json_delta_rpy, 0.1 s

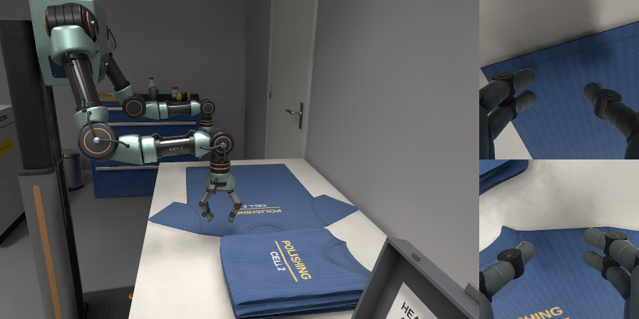R 450 -376 75, 0 0 -100, -89 45 0, 46, tips 0 -32 146, 12 31 147, -12 31 147. L 522 261 68, 0 0 -100, 90 -43 0, 45, tips 0 32 146, 12 -30 147, -12 -30 147. Base. Camera 252 -1296 559, 25 92 -31, 97 -26 2

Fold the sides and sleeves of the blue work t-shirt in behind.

{"right": {"position": {"x": 2.1, "y": 6.1, "z": -5.1}, "rotation": {"roll": -0.1, "pitch": -0.1, "yaw": 2.4}}, "left": {"position": {"x": 1.2, "y": 2.1, "z": -3.6}, "rotation": {"roll": 0.0, "pitch": 0.3, "yaw": 2.1}}}
